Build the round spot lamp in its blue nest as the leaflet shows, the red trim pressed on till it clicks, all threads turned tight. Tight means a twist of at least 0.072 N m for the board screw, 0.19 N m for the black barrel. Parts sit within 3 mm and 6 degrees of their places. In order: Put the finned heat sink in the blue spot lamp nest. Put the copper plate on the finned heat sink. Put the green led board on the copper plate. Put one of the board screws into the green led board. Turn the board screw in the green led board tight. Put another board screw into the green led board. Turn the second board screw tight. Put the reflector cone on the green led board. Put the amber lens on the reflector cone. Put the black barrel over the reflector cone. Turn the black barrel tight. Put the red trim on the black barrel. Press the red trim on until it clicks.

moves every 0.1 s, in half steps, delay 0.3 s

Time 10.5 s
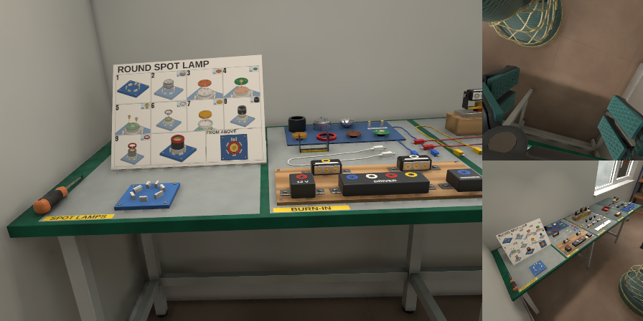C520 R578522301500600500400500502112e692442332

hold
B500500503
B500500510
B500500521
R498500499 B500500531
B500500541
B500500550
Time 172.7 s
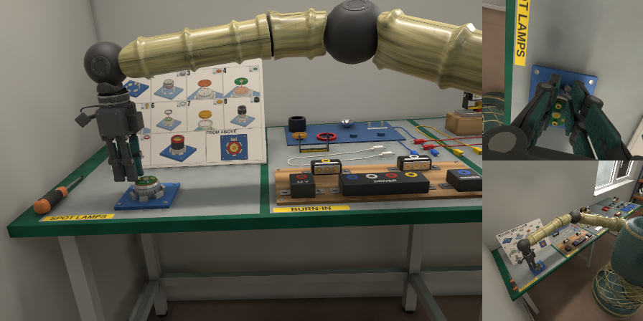C520 R433572443500600500516500599018e553507438

R503500486500418500500
R504498484500416500500
R508500486500416500500
R509500488500428500500
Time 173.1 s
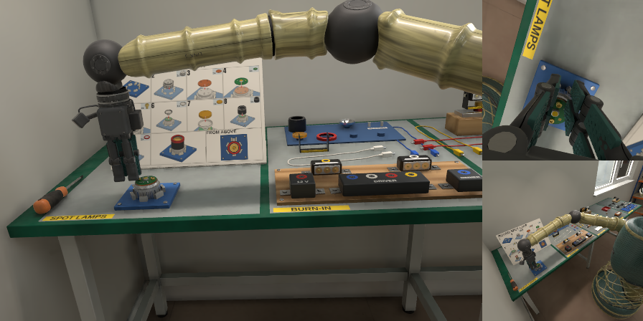C520 R433572441500600500478500598018e553509438

R506502496500460500500
hold
hold
R501500498500500500500
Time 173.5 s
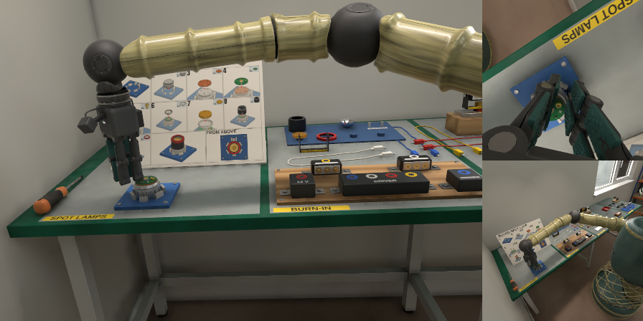C520 R434572438500600500428500570018e555510440

hold
R500500500
hold
hold
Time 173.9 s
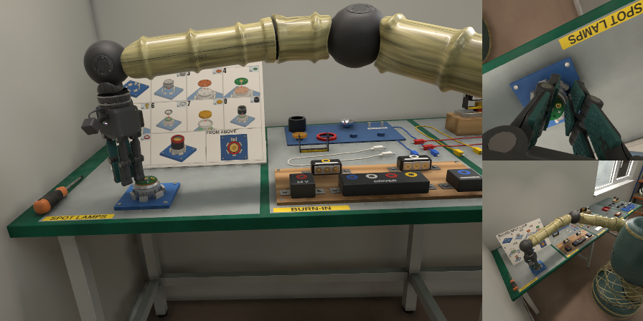C520 R434572438500600500428500569018e555510440

hold
R501500498
hold
R500500500
hold
R500500500500500500496
R498504499500508500500
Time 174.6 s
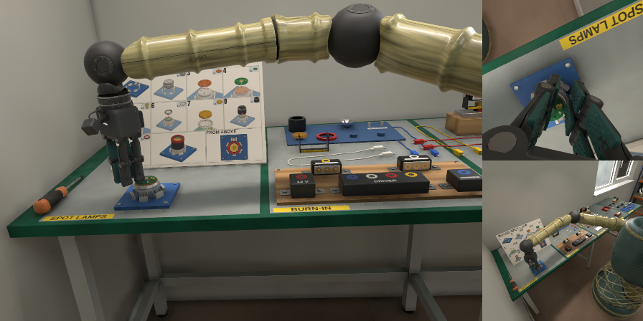C520 R434572438500600500428500569018e555510440

R497506503500520500500
R497508503500518500500
R499506502500508500493
hold
hold
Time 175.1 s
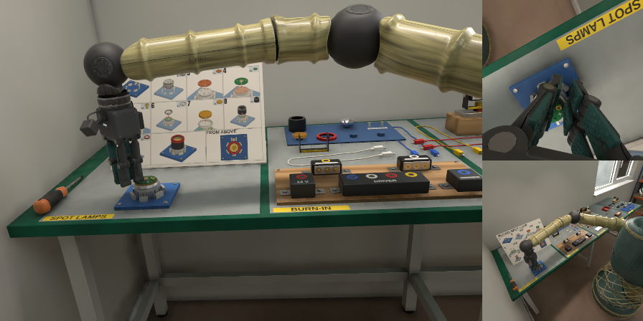C520 R434573438500600500434500576014e554511440

R499500504500528500500
R494500510500568500497
R494500515500592500505
R496500516500598500500
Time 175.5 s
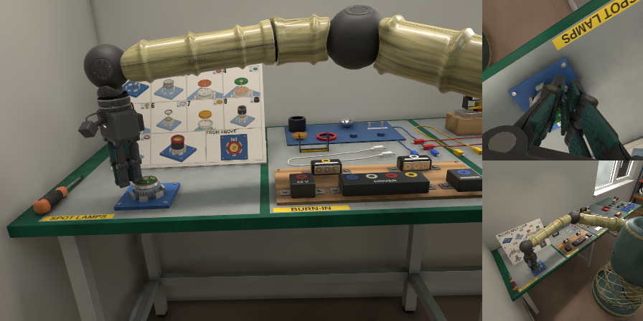C520 R433574439500600500438500578008e554511440

R499500513500576500500
R500498506500546500500
R499498504500526500500
R499498502500514500500
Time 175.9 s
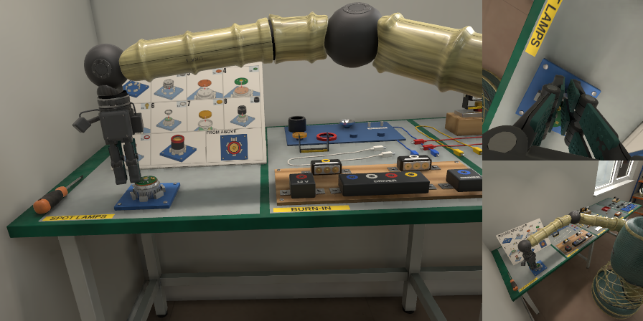C520 R432574442500600500499500600008e553509438

R500498500500508500500
hold
hold
R501500498501500498510
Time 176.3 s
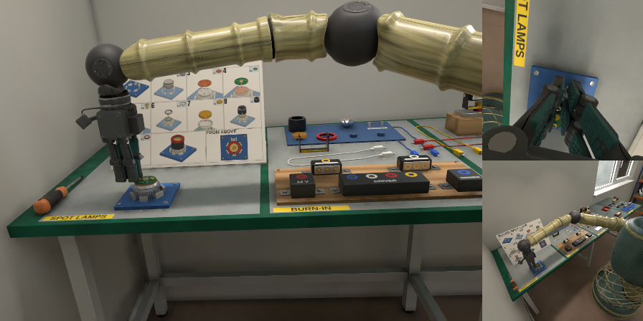C520 R432574443500600500517500599008e553509438

R501498498500500500507
R501498498500500500500
hold
R499500497500490500503
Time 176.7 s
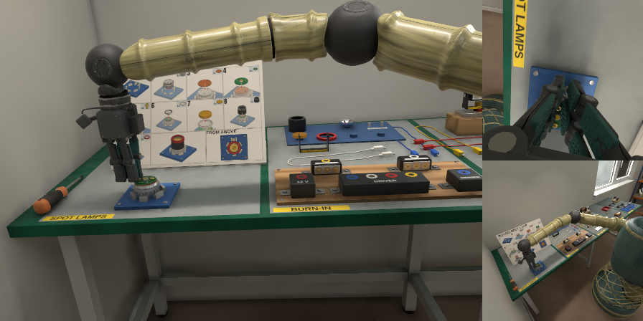C520 R432574443500600500517500598015e553509438

R499498491500456500500
R501496487500428500500
R501496485500418500500
R504496484500414500500
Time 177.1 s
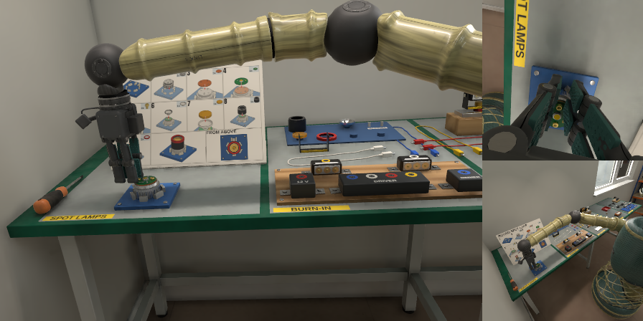C520 R432574442500600500510500600018e553509438

R508496484500414500500
R509496488500426500500
R507498494500458500500
hold
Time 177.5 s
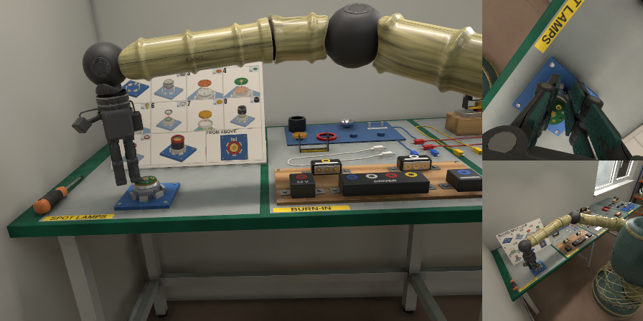C520 R433573439500600500442500582018e554511440

hold
R499500502498500499496
R499504502
R498506499
